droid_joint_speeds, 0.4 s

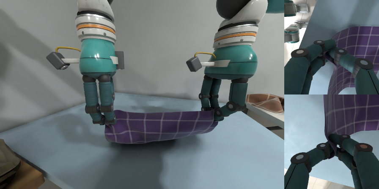R joints 91 76 -64 131 92 -88 76, 383 -202 79, 0 -1 -100, 100 0 0, 0, tips 0 0 144, 12 3 147, -12 1 147. L joints 141 47 -115 120 -70 53 87, 386 50 84, 1 -1 -100, 100 -1 1, 0, tips 0 2 144, 12 -1 146, -12 -1 147. Torso joints 423. Base. Head -5 15. Camera 195 -8 185, 96 -9 -26, -9 -100 0

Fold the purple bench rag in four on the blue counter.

[0.02, -0.07, 0.00, -0.22, 0.02, -0.04, -0.27, 1.00, 0.000, 0.000, 0.000, 0.000, 0.000, 0.000, 0.000, 0.000, 0.000, -0.06, -0.01, 0.01, -0.19, 0.07, 0.06, -0.07, 1.00, 0.000, 0.000, 0.000, 0.000, 0.000, 0.000, 0.000, 0.000, 0.000, 0.000, 0.000, 0.000, 0.000, 0.00, 0.00]
